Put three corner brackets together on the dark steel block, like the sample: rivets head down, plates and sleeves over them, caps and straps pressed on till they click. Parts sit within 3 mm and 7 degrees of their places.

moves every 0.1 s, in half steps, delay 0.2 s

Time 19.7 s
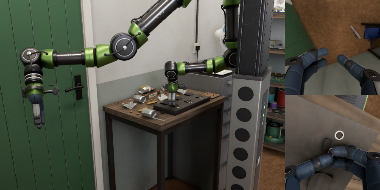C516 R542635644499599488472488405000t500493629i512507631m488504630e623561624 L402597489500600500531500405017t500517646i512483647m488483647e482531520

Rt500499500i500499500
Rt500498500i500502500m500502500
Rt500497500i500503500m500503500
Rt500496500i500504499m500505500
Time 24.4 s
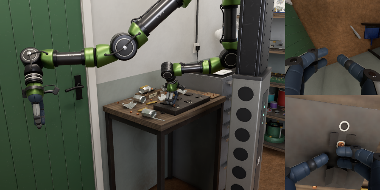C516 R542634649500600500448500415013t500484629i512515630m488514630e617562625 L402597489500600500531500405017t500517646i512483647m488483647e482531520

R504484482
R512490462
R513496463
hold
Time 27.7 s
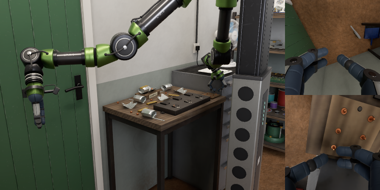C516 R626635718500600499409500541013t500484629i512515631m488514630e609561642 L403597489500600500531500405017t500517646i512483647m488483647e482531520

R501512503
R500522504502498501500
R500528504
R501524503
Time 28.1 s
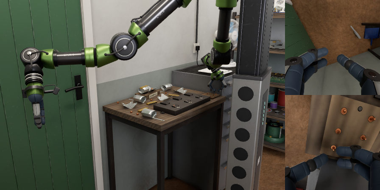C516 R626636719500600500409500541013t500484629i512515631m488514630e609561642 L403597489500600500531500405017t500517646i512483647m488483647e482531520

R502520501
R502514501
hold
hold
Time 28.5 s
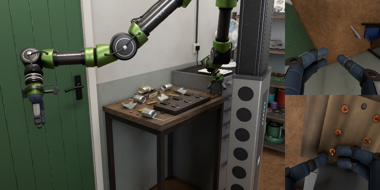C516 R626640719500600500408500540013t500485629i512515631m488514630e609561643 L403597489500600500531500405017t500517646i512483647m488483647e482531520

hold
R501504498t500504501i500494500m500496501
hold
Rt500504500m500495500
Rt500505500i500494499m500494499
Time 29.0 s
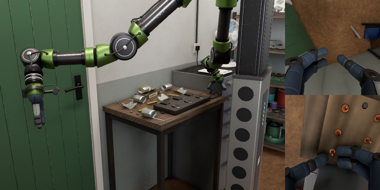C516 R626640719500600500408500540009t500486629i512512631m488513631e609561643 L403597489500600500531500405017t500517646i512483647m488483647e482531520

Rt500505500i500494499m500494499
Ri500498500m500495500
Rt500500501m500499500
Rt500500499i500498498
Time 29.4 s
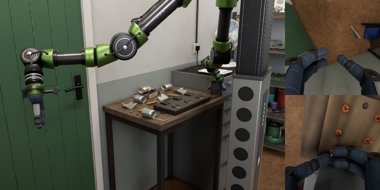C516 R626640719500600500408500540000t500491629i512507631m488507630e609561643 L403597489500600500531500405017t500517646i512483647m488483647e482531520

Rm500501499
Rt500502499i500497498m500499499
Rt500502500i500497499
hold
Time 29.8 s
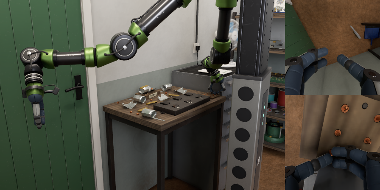C516 R626640719500600500408500540000t500491628i512507630m488506630e609561643 L403597489500600500531500405017t500517646i512483647m488483647e482531520

hold
R501500498
R501498498
R501496498
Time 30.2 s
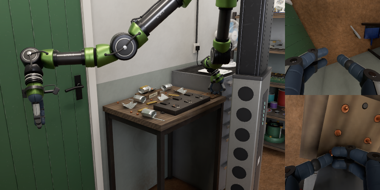C516 R626640719500600500408500540000t500492629i512507631m488505629e609561643 L403597489500600500531500405017t500517646i512483647m488483647e482531520

R503494499
R502494501
R502494501
hold
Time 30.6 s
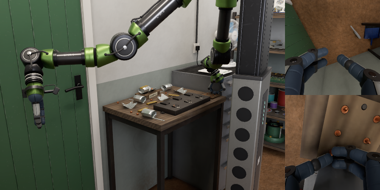C516 R626640719500600500408500540000t500492629i512507631m488505629e609561643 L403597489500600500531500405017t500517646i512483647m488483647e482531520

hold
hold
R503494499
R503484499500502500500
R502464497500506500500
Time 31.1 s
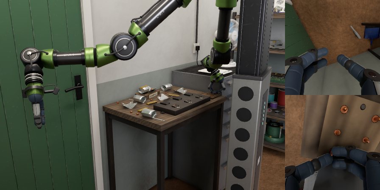C516 R626639719500600500408500540000t500492629i512507631m488505629e609561643 L403597489500600500531500405017t500517646i512483647m488483647e482531520

R497448498502512501500
R468442494512522503500
R434450489524530508500
R398468475534540514500
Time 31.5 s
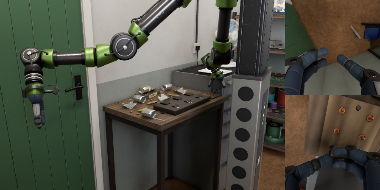C516 R625633719500600501410499544000t500492629i512507631m488505629e609561640 L403597489500600500531500405017t500517646i512483647m488483647e482531520

R374484460538548521500
R366496447534558528500
R368502439525564532500
R375502432514570534500
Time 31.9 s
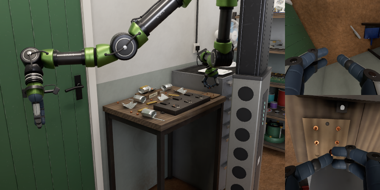C516 R608627715494597522424482563000t500492629i512507631m488505629e609562627 L403597489500600500531500405017t500517646i512483647m488483647e482531520

R382502425504572535500
R390500415495572535500
R396500405487572532500
R405498392480570525500
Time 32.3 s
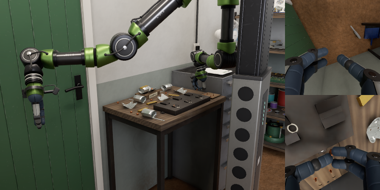C516 R586627703488593534460464584000t500492629i512507631m488505629e612562616 L402597489500600500531500405017t500517646i512483647m488483647e482531520

R415496379473566521500
R429494367468560511500
R443494361463552503500
R455494357465546495500
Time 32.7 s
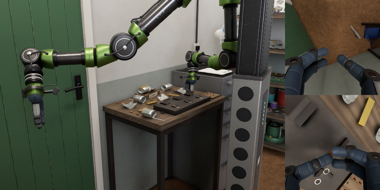C516 R569627684489595529502471596000t500492629i512507631m488505629e618560609 L402597489500600500531500405017t500517646i512483647m488483647e482531520

R461496354469544490500
R454500361481550493500
R445504369490556496500
R444510381497554501500
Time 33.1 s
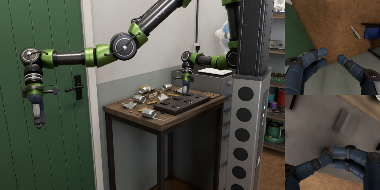C516 R561626660499599513529488595000t500492629i512507631m488505629e628558607 L402597489500600500531500405017t500517646i512483647m488483647e482531520

R450516398498548503500
R468532431500536504500
R484544464501526503500
R496538488
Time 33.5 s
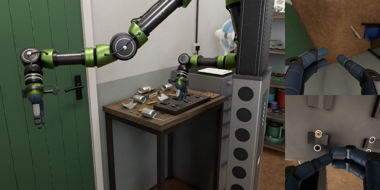C516 R552628640503599511556489582000t500492629i512507631m488505629e638557613 L403597489500600500531500405017t500517646i512483647m488483647e482531520

R499522497
hold
hold
hold
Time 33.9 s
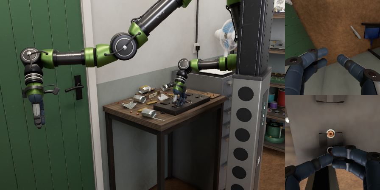C516 R551633637504599511563489577000t500492629i512507631m488505629e638557614 L402597489500600500531500405017t500517646i512483647m488483647e482531520

R506500499499500502500
hold
R504502498
R503506499
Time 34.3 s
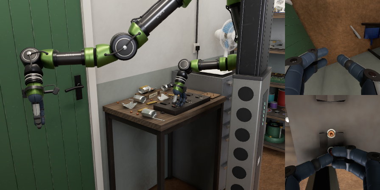C516 R551633637503599511563490577000t500492629i512507631m488505629e639557614 L402597489500600500531500405017t500517646i512483647m488483647e482531520

R503508499
R502508501
hold
hold
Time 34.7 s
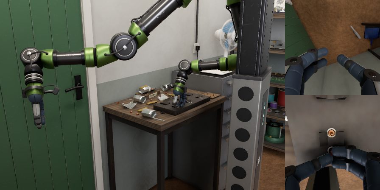C516 R551635637503599511563490577000t500492629i512507631m488505629e639557614 L402597489500600500531500405017t500517646i512483647m488483647e482531520

hold
hold
Rt500501500i500499500
Rt500499500i500501500m500501500
Rt500498500i500502500m500503500
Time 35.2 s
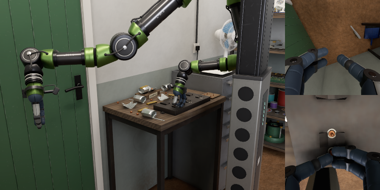C516 R551635637503599511563490577000t500492629i512507631m488505629e639557614 L402597489500600500531500405017t500517646i512483647m488483647e482531520

Rt500496500i500504500m500504500
Rt500495500i500505500m500505500
Rt500494500i500506499m500507500
Rt500495501m500506501
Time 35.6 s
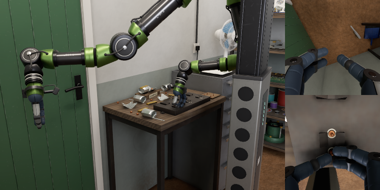C516 R551635637503599511563490577004t500489629i512511631m488508629e639557614 L402597489500600500531500405017t500517646i512483647m488483647e482531520

Rt500495501
Ri500501500
hold
R503498499
R503496499t500498501
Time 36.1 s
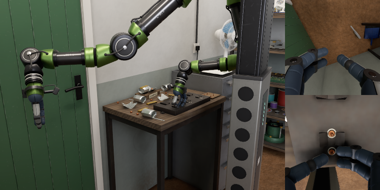C516 R551635637503599511563490577014t500484629i512515631m488514630e639557614 L403597489500600500531500405017t500517646i512483647m488483647e482531520

R503490499
R502484501t500500501
R502480501t500502500
R503482502
R503486502
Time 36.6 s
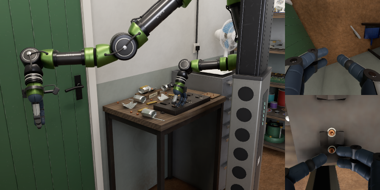C516 R551633637503599511563490577015t500483630i512515631m488514630e639556614 L402597489500600500531500405017t500517646i512483647m488483647e482531520

hold
hold
hold
R506500501496510502500
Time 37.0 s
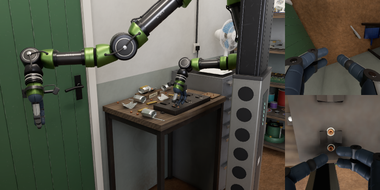C516 R551631637503599511563490577013t500484630i512515631m488514630e639556614 L402597489500600500531500405017t500517646i512483647m488483647e482531520

R511502502491518504500
R512502503490526505500
R514502504490528505500
R514502504490530505500
R515502502488528504500
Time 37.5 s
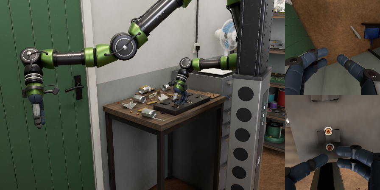C516 R552631637502600506571494571013t500484630i512515631m488514630e641555611 L402597489500600500531500405017t500517646i512483647m488483647e482531520

R511510502493520503500
R506518501496510502500
R504520500
R502516501
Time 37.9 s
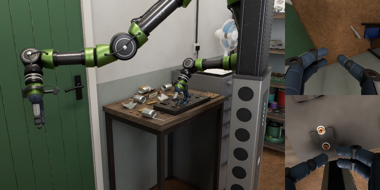C516 R554632637500600500580500559013t500484630i512515631m488514630e642555608 L403597489500600500531500405017t500517646i512483647m488483647e482531520

R501508503
R500504504
R500500507
R499500509
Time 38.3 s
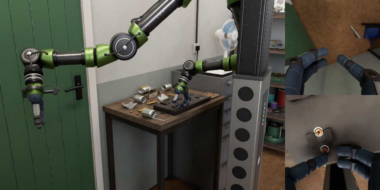C516 R554635637500600500581500559013t500484630i512515631m488514630e641555608 L402597489500600500531500405017t500517646i512483647m488483647e482531520

hold
R501496503
R501492503
R502486501
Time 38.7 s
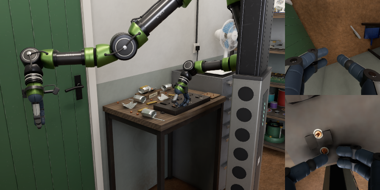C516 R554635638500600500581500559014t500484630i512515631m488514630e640555608 L403597489500600500531500405017t500517646i512483647m488483647e482531520

R503482499
R502480497
R490484494
R479490492
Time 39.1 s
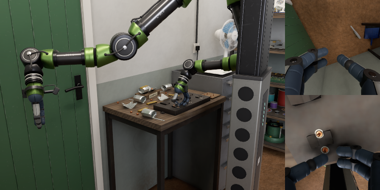C516 R553633638500600500581500559013t500484630i512515631m488514630e641555608 L402597489500600500531500405017t500517646i512483647m488483647e482531520

R480496495
R489498498
hold
hold
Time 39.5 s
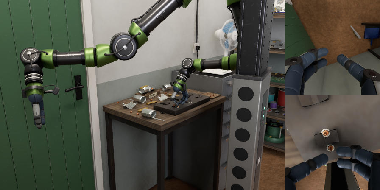C516 R550631637500600500581500559013t500484630i512515631m488514630e640556610 L403597489500600500531500405017t500517646i512483647m488483647e482531520

hold
R503492492500490500500
R501488484500476500500
R497486475500460500500
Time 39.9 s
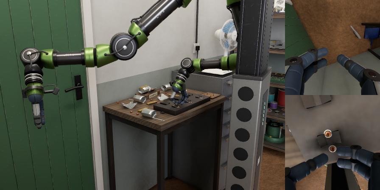C516 R550631637500600500580500560013t500484630i512515631m488514630e640556611 L402597489500600500531500405017t500517646i512483647m488483647e482531520

R496490469500448500500
R496494465500442500500
R496496465500440500500
R495496466497444501500
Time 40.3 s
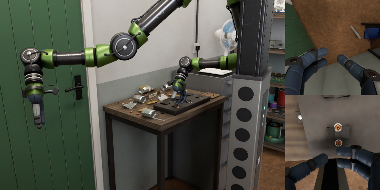C516 R549629632500600501561500579013t500484630i512515631m488514630e639557614 L402597489500600500531500405017t500517646i512483647m488483647e482531520

R498496468497452501500
R498496473498460499500
R499498476500470500500
R499498483500480500500
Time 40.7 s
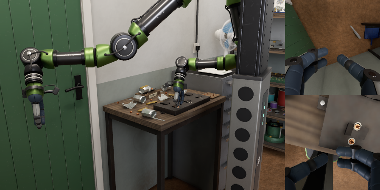C516 R548628626500600500534500594013t500484630i512515631m488514630e636558617 L402597489500600500531500405017t500517646i512483647m488483647e482531520

hold
hold
hold
B500499500
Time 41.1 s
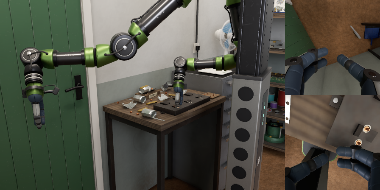C516 R548628624500600500526500597013t500484630i512515631m488514630e635558619 L402597489500600500531500405017t500517646i512483647m488483647e482531520

B500494496
R503500502 B499484489
L504494505500500500500 B499473481
L508492510 B498463474
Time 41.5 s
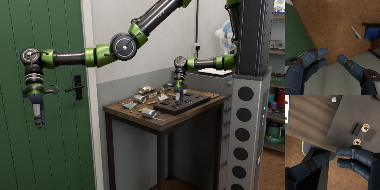C516 R550628626500600500527499596013t500484630i512515631m488514630e637558621 L402598493500600500530500405017t500517646i512483647m488483647e483531524

L510490511 B498453467
B497445462
B497440458
B496437455
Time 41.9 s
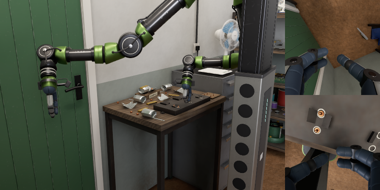C516 R568628647500600500536500593013t500484630i512515631m488514630e654558632 L408597530500600500520500402017t500517646i512483647m488483647e491532552

B496435453
B495435453
B496437455
B496440458
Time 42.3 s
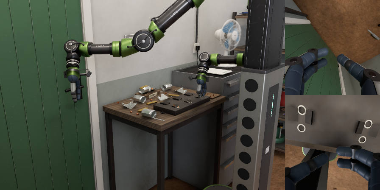C516 R596628673500600500549500587013t500484630i512515631m488514630e679558646 L422597579501600500507500400017t500517646i512483647m488483647e506531589

B497445461
B498453466
B498462472
B499471480
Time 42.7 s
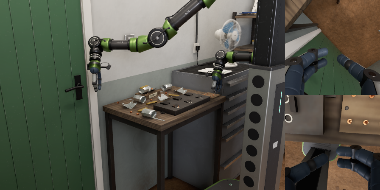C516 R624628693500600500559500581013t500484630i512515631m488514630e702558656 L439596620500600500495500400017t500517646i512483647m488483647e524531620

B499482487
hold
hold
hold
